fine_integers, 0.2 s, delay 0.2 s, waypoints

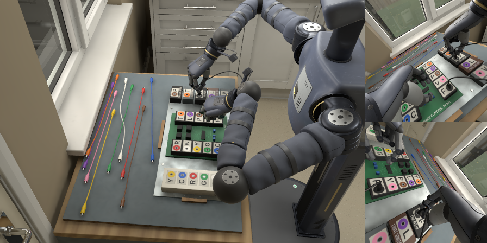R 457 -178 87, 0 0 -100, 83 56 0, 0, tips 15 37 124, 24 54 126, 6 47 124, -10 41 60, -21 40 54. L 391 -4 108, -5 -25 -97, -98 19 0, 22, tips 15 -28 125, 24 -66 125, 6 -66 125, -10 -40 66, -21 -40 59. Base. Camera 445 889 977, 5 -70 -71, -100 -8 1
45662,-17807,8655,-14665,-27763,-26,0,1514,3690,12442,2437,5351,12609,646,4747,12415,-986,4088,6018,-2149,4042,5448,39101,-447,10812,18723,-22593,2427,2244,1493,-2828,12468,2384,-6562,12516,591,-6582,12512,-965,-4027,6584,-2143,-3953,5926,0,0,0

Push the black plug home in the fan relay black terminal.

45491,-18028,8441,-14682,-27777,94,49,1538,4400,12245,2319,4787,12425,549,4565,12325,-990,4163,5867,-2106,3993,5382,39157,-477,10800,18725,-22594,2430,2307,1491,-2824,12383,2380,-6540,12514,585,-6572,12524,-972,-3973,6574,-2125,-3953,5939,1,0,-5
